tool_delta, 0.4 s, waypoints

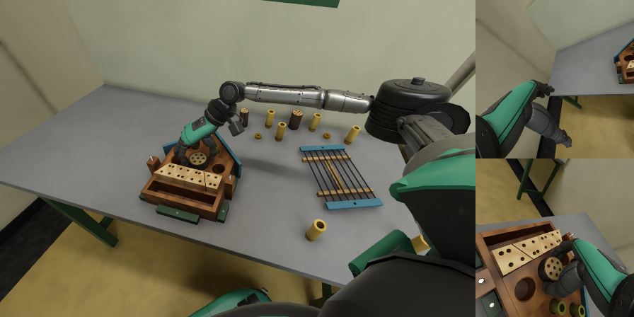R -97 423 377, -1 100 0, -97 -1 -26, 59, tips 16 10 124, 24 84 125, 6 84 125, -10 40 63, -21 39 57. L -464 107 89, 0 100 0, 32 0 -95, 96, tips 15 12 123, 21 -106 124, 4 -106 125, -13 -107 122, -28 -104 102. Base. Head -28 43. Camera 503, 3 74 67, 100 -5 0

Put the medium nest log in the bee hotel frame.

R486476450500499500499t500500500i500499500m500500500r500500502l500500502 L500500500 B501500500
